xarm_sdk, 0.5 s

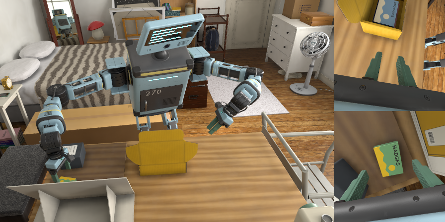R 482 -586 873, -2 0 -100, 90 -44 -1, 89. L 500 146 979, -13 -63 -76, -98 20 0, 31. Base. Camera 1465 -333 1767, -82 22 -54, 28 96 -3
right.set_servo_cartesian([482.1, -586.3, 873.2, -179.3, 0.6, 63.7])
right.set_gripper_position(690)
left.set_servo_cartesian([499.9, 146.0, 978.7, 180.0, -40.4, -101.6])
left.set_gripper_position(236)
base.move(0.0, 0.0, 0.0)

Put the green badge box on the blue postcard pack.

right.set_servo_cartesian([482.2, -586.5, 826.4, -179.3, 0.6, 63.7])
right.set_gripper_position(539)
left.set_servo_cartesian([500.1, 145.9, 978.3, 179.9, -40.4, -101.6])
base.move(-0.1, 0.1, 0.0)
